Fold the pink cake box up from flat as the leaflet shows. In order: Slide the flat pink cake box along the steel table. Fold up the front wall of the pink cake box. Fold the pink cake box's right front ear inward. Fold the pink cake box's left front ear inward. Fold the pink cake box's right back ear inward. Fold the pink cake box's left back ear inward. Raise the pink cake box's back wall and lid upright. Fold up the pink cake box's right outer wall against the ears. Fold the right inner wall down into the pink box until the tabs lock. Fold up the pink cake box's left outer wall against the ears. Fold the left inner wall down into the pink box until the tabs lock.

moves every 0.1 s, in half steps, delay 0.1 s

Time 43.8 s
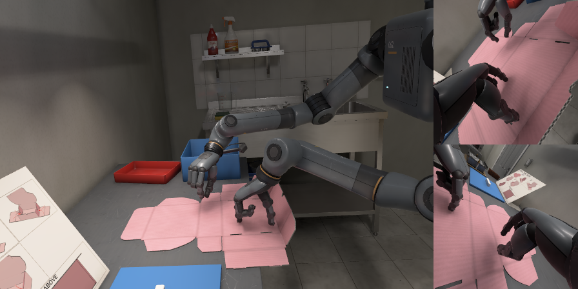C514 R483603505484596476445471421014t517524623i525566624m506544574r487540566e588551554 L520611471508600498592491463053t517500624i528406625m506457575r487459567e604573406

R498474519499502502500
R500462537498504503500 Li499508500
R502468541
R499482524497502500500 Li499509501
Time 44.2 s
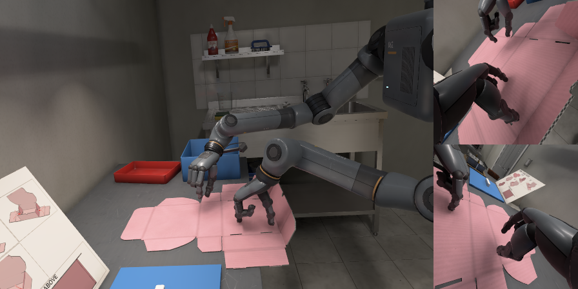C514 R483600508482595476445470422018t517522623i526570625m506544575r487540567e589551556 L519611471508600498592491463053t517500624i528406625m506457575r487459567e604573406

hold
R497502500 Li499510501
Li499510501
R499498502t500503500i500498500 L505518496t500497500i499509501
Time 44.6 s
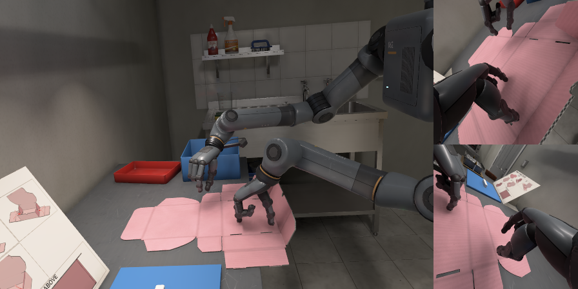C514 R483598511482595475444469423018t517522623i526570625m506544575r487540567e590551558 L519611471508600498592491463053t517500624i528406625m506457575r487459567e604573406

R502480507501498498500t500505500i500496500 L503504500t500492500i499511500
R508462509503496500500 L500486500495502494500t500497501i499505501
R527456498503496500500e520492533 L501466498497504498500t501486500i499515500m500500498r500500498
R549460482501496498500t501512497i499489497m500500497r500500498 L505446496502510501500t501473497i498525497m500500497r500500497
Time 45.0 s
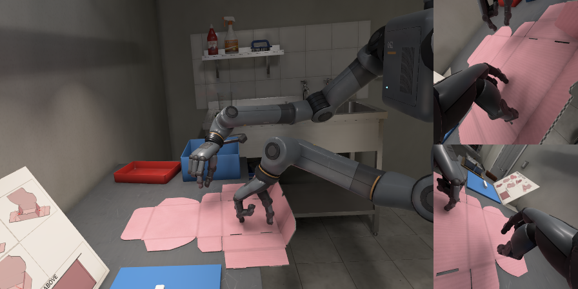C514 R484594512483595476445470422013t517526623i525567625m506544575r487540567e591550560 L519610471511599496592489462044t517495624i527414625m506457575r487459567e603573406

R562484464501496498500t500501500i500498500m500500499r500500499 L516428492505520506500t502463493i497535492
R563510450501496498500t500509498i499491498m500500498r500500498 L525416486507528510500t499507500i500495500m500500501r500500502
R557536448501496498500t499495502i500505502m500500502r500500501 L543424480509530512500t499512502i501487503
R548554453503494500500 L562446471510530513500t499522503i502478504
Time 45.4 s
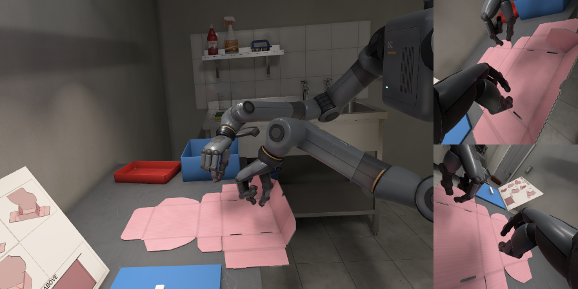C514 R496591505484596476447472420004t517532623i525561624m506544573r487540566e599552565 L522595470505600498586495450003t518467621i525440621m506457573r487459564e603572401

R535566464503494500500t500494501 L575474464510532513500t500509500
R524566475501496498500 L581498456510532513500
R515554484502496497500 L571522446514524515500
R509538492 L555540444518518516500
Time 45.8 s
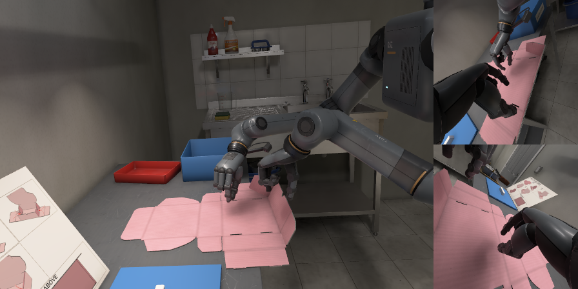C514 R504604497486596477450473418010t517528624i525565625m506544575r487540567e603557563 L537588463495600506572507431035t517488624i527419625m506457574r487459567e618569387

R504526498501496498500 L535560454523512520500
R504520505500498500500 L513570470526506522500
R504520508 L487556488526502522500
R504526508 L467536500524502521500
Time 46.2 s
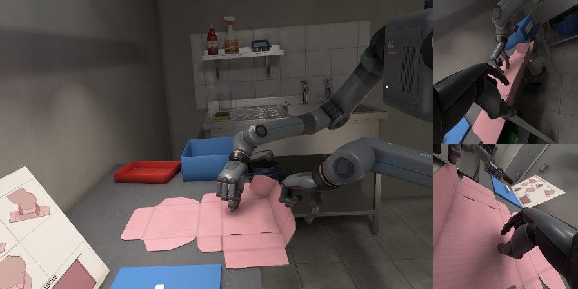C514 R506609496487597478452475416009t517529623i525565625m506544575r487540567e603558561 L545599454482596523562529427035t517489624i527418625m506457574r487459567e640560374

R502526507t500496502 L472518504515500514500
R500524503t499493502
Rt498491503 L494502501
Rt498489503
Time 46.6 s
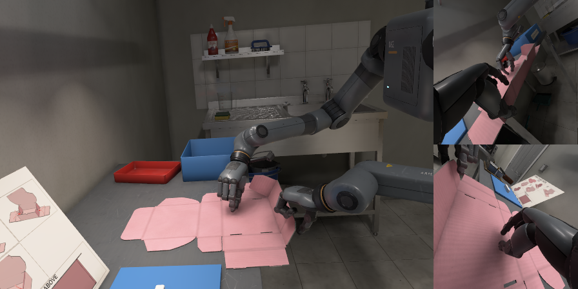C514 R506610498487597478451474416004t518534622i525565625m506544575r487540567e604558562 L541603454472590533557544431035t517489624i527418625m506457574r487459567e639559372

Rt498488503
Rt498486503
Rt498485503 L494502501
Rt498485503 L492502501
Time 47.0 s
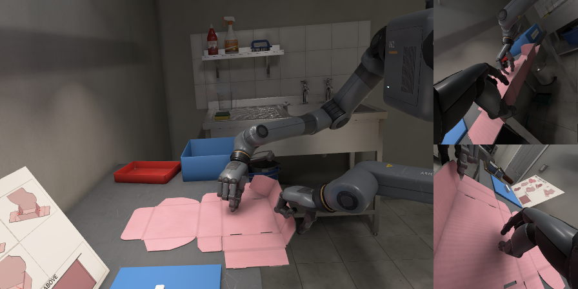C514 R506610497487597478452474416005t518533622i525565625m506544575r487540567e604558561 L541603454472590533558544431035t517489624i527418625m506457574r487459567e639559372

Rt497484503
Rt497483503
Rt497483503
Rt497482502
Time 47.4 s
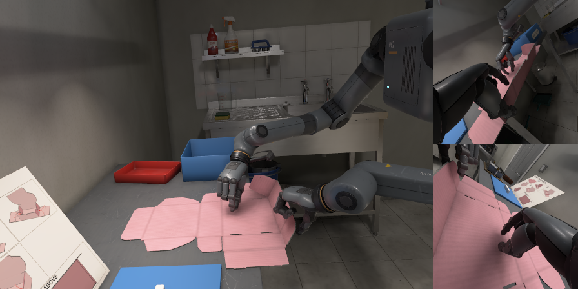C514 R506609497487597478452474416006t517531623i525565625m506544575r487540567e603558561 L540603454472590533558544431035t517489624i527418625m506457574r487459567e638559372

L487498500501502498500
Rt497481502 L466490495500506497500
Rt498481502 L448482496495512496500
Rt498480502 L441480508494514495500
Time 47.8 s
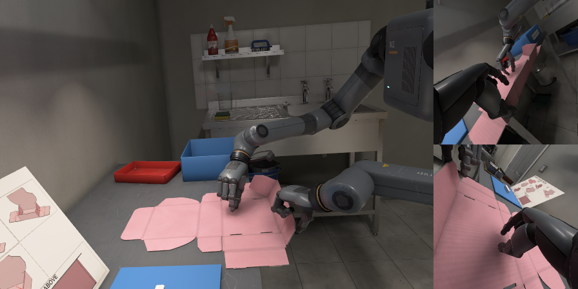C514 R506609497487597478452474416007t517531623i525565625m506544575r487540567e603558561 L538602453473590534556543430035t517489624i527418625m506457574r487459567e634558370

L442482524494518495500
Rt498480501 L448486539494522495500
L458490549492524494500t499498500
Rt497480501 L472496557491524496500
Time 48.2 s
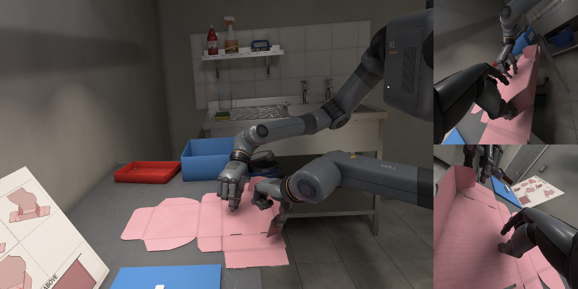C514 R506609497487597478452474416008t517529623i525565625m506544575r487540567e603558561 L527598458481592533548538421037t517491624i527418625m506457574r487459567e613556366

Rt497479502 L482502561492522497500
L493508562495518496500t499497500
L504512561497514498500
L518518556496514499500
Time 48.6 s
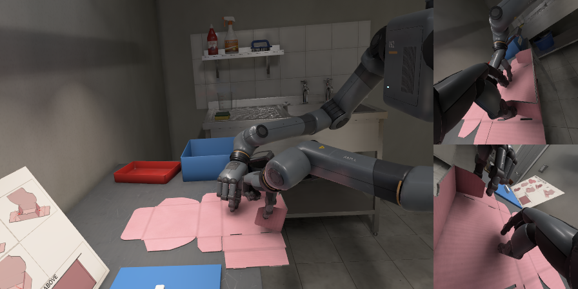C514 R506609496487597478452474416009t517529623i525565625m506544575r487540567e603558561 L524598470489595530535532412036t516490624i527418625m506457574r487459567e597556372

Rt497479502 L528520549496514499500t501498500
L537524540494514498500t501498500
Rt497478502 L526520525497510498500
L492500501501500498500t501499500
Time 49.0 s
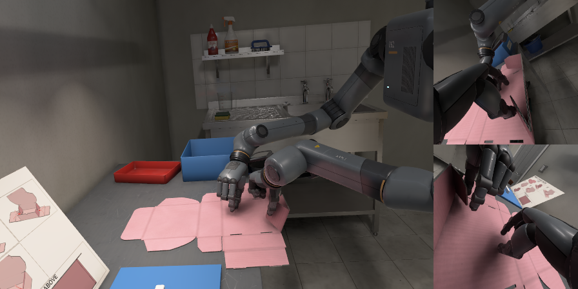C514 R506609496487597478452474416009t517529623i525565625m506544575r487540567e603558561 L530602480492596528525529408035t516488624i527418625m506457574r487459567e594558377

L466486479504490501500
Rt497477502 L459482464504486501500t501500500
L469486464504488501500t501500500
L483494480t501501500
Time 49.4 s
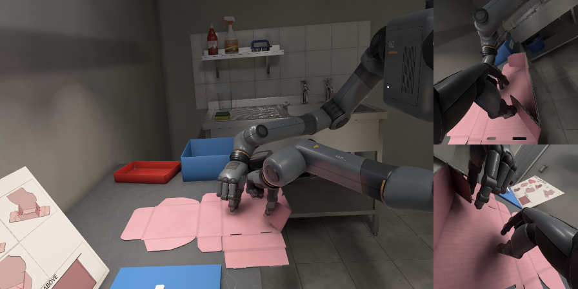C514 R506609496487597478452474416010t517528623i525565625m506544575r487540567e603558561 L526600477491595529529531409034t516488623i527418625m506457574r487459567e594557375

Rt497478501 L492500497500498500500t500501500
L495502504
Lt500501500
hold
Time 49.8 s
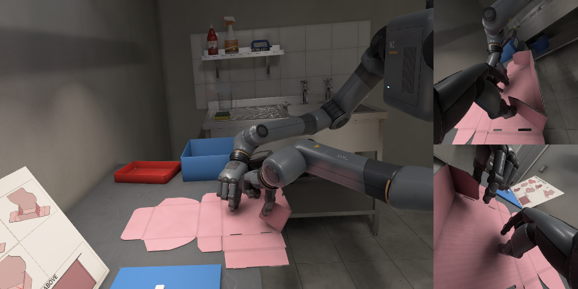C514 R506609496487597478452474416010t517528624i525565625m506544575r487540567e603558561 L524599474489595530532532411035t517489623i527418625m506457574r487459567e595556374

hold
L498504503
Rt498478501 L498504506
hold
hold
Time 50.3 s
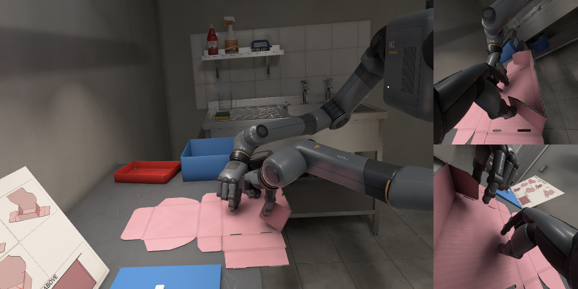C514 R506609496487597478452474416010t517528623i525565625m506544575r487540567e603558561 L525600475489595530532532411035t517489623i527418625m506457574r487459567e595557374

L496502502
Rt497476501i500503500 Lt500502500i500498499
R502510507t498469500i501508500 L495490496t500509500i501493500
R500490503t498461498i501513500 L492476491t500508500
R492478504497502500500t499458495i501516500 L487460488498490499500t500505500
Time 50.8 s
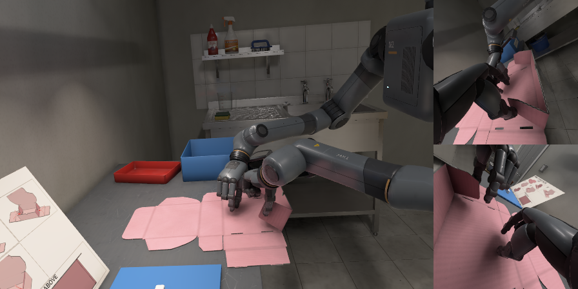C514 R506608496487597478451475416024t516516624i526570625m506544575r487540567e603558561 L524598474490595530532532411042t517494624i527414625m506457574r487459567e595556374

R486470505496504502500t501465492i502518500 L482446487497478498500
R481458508495504504500t502493499i502518500 L485444504496472495500
R476454515496504505500t501507503i501516500 L488452526496470495500
R473458530495504504500t500512504 L493478542495466496500e511546566
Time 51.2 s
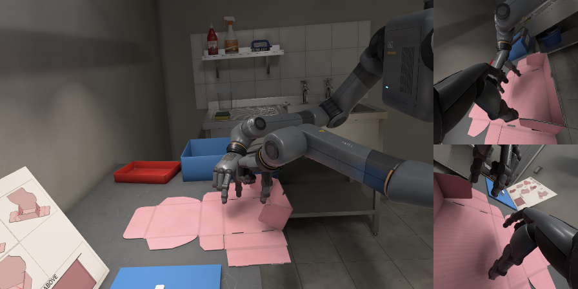C514 R503601498485596476450472418069t517482620i528592626m506544575r487540567e603557563 L521587473488596526547529416046t517497623i527412625m506457574r487459567e595557374

R473468542495504504500t500509503 L500506550495466496500e522552577
R474478551495504504500 L508530546495466496500
R478484553495504504500 L511546536496466499500
R481490556496506502500 L510556520496468499500
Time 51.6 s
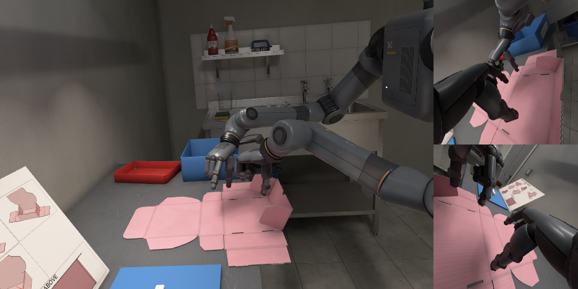C514 R497594507482595473448467421062t517493623i528599625m506544575r487540567e601554565 L520589483485597519568524431046t517496624i527411625m506457574r487459567e599567389

R481496558496506502500 L508564506495468496500
R480498557496504505500 L502564497495466496500
R480500557496504505500 L500560493495466496500
R480504557496504502500 L499548492495466496500e526510532
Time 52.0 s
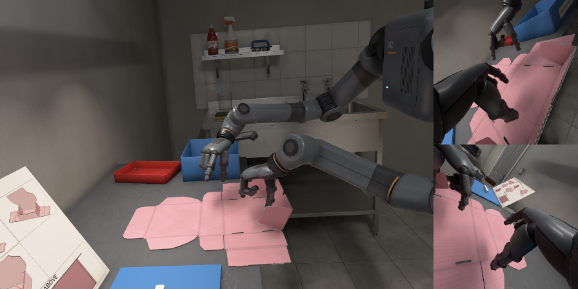C514 R492593519478593471446463424061t517493624i528599625m506544575r487540567e601552567 L521602483484598512584520450046t517496624i527411625m506457574r487459567e609573401

R479510554496504502500 L499534492497468498500e508504519
R476520545496504502500 L499526492499476502500e508502509
R474530535495506504500 L499522494502488504500
R477540518495504504500 L501522496505494506500
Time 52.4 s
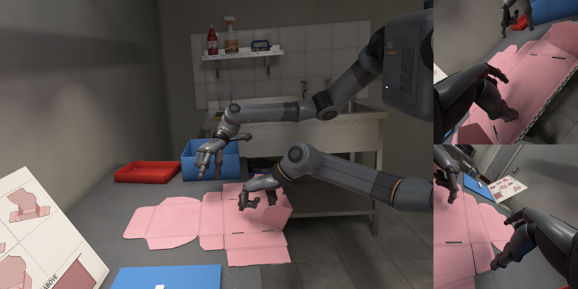C514 R486596531476592468444460427061t517493624i528599625m506544575r487540567e598550567 L521610481483598507593519468046t517497623i527411625m506457574r487459567e613574406

R479542504496504502500 L501524496507496508500
R484536498498506503500 L500518497505498504500
R488524499498506503500 L500514497
R493514500 Lt502500500
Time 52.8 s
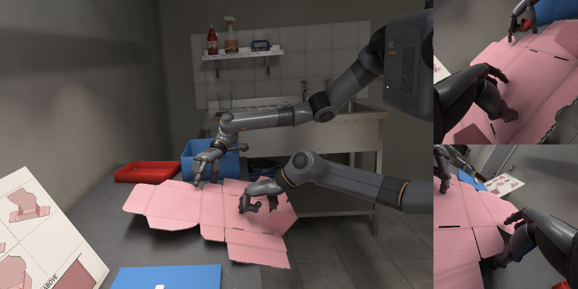C514 R482603532472590466443456431061t517493624i528599625m506544575r487540567e593551561 L521612481478597511593524471046t516497623i527411625m506457574r487459567e617574406

hold
R497504500500500500500 Li500499500
R499502502
L497502500500500500500
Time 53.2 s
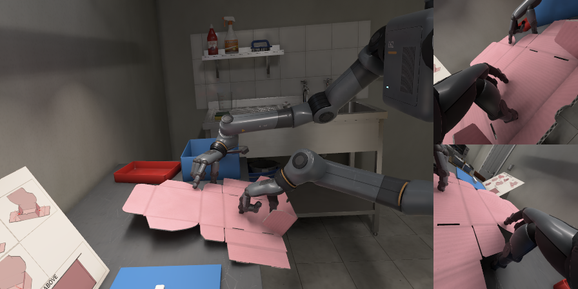C514 R482605532471589466442455431061t517493624i528599625m506544575r487540567e592551560 L521612481479597511593524471047t516497623i527411625m506457574r487459567e617574406

Lt503500501
hold
L500502500
Lt502498501
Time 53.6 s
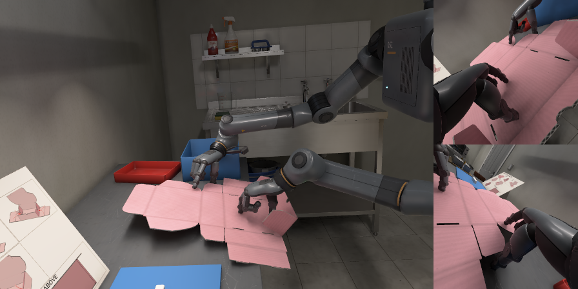C514 R482605532472590466442455431061t517493624i528599625m506544575r487540567e593552560 L521612481479597511593524471048t517498624i527411625m506457574r487459567e617575406

L500500500t501498500
hold
hold
hold
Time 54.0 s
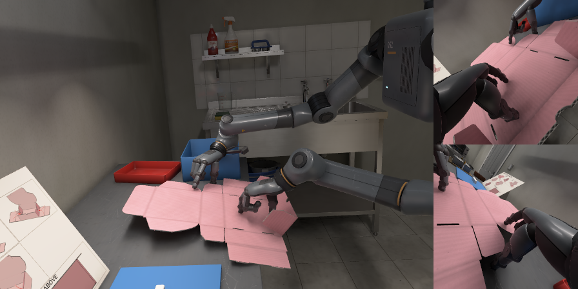C514 R482605532472590466442455431061t517493624i528599625m506544575r487540567e593551560 L521611481479597511593523471047t518497624i527411625m506457574r487459567e617575406

L500500500t500498500
hold
hold
hold
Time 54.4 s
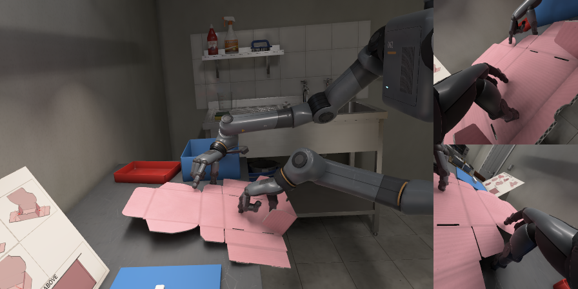C514 R482605532472590466442455431061t517493624i528599625m506544575r487540567e593551560 L521611481479597511593523471047t518497624i527411625m506457574r487459567e617575406

Ri500501500 Lt499500500i500499500
R499502494498500503500t500506500i500495500 Lt499501500i500498500
R498502489495500504500t500512500i499489500
R498500486495500504500t500511500 Lt499501500
R498500483496500505500t500498500i499491499 L498502499500500497500t499502500
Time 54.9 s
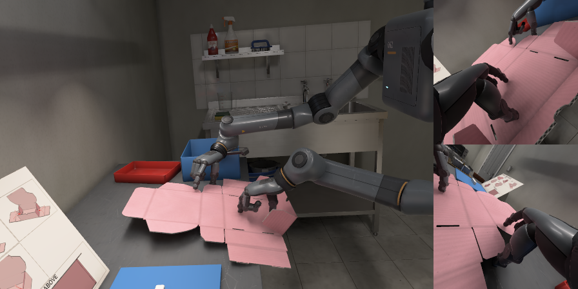C514 R481605531470588464443453432050t517501624i528591626m506544575r487540567e593552560 L521611481479597511593523471049t517498624i528409625m506457574r487459567e617575406

Rt500493500i499491500 L497504498494500488500t500501500e472496494
R501500498i499490500 L497504498490502477500
R502500504i499488500 L497500498488504473500e441492498
R504500505i499489500 L496496499487504470500
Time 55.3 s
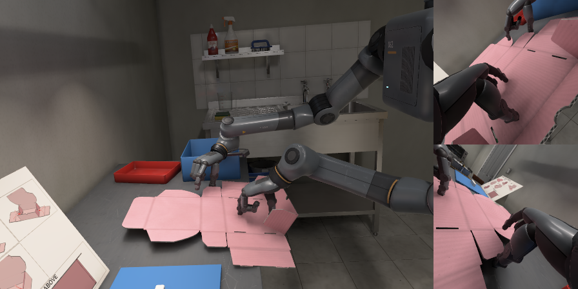C514 R481604529468587463444451433048t516497624i527580625m506544575r487540567e593553559 L521612481490599506594511469051t517499624i528408625m506457574r487459567e611574406

R502502501502500497500t501507501i500495499m500500499r500500499 L496492499487504470500
R501498496506498495500t501520501i499487496m500500497r500500497 L499492502488504473500e447486510
R502484481508496493500t502538497i498473490 L504506498492502484500e466490499
R500468467508494493500t502536494i498472489m500500497r500500497 L508520496
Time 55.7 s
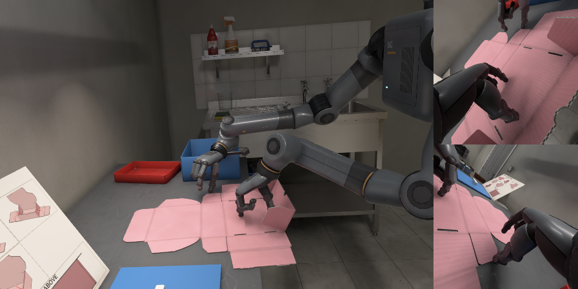C514 R482604529471589465444455431030t517509625i525566623m506544573r487540565e593553560 L521610480510599497594489466051t517499624i528407625m506457574r487459567e599572408

R501464458508494493500t500487499i501509504m500500502r500500503 L511524496
R501468456510492493500t499479501r500500503 L508522496i500503500
R499482454510492493500t499483501
R499492452508492493500t500504499 Li499507501
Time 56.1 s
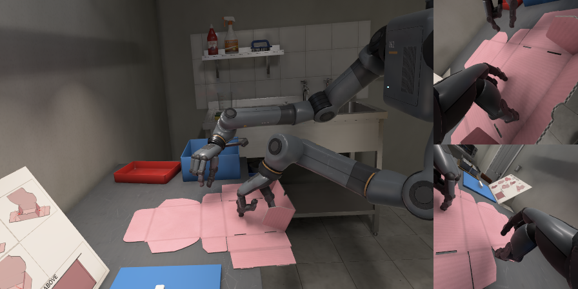C514 R483597519478593470445463425027t517511624i525566625m506544574r487540566e592551561 L522611480509600498594491466053t517499624i528404624m506457574r487459567e599571407

R500500447506492495500t500513499i500498499 Li499507501
R501510448506494495500t500509500i500501500 Li499507501
R502522451505496496500i500501500 Li499508501
R500532457504496498500 Li499509501
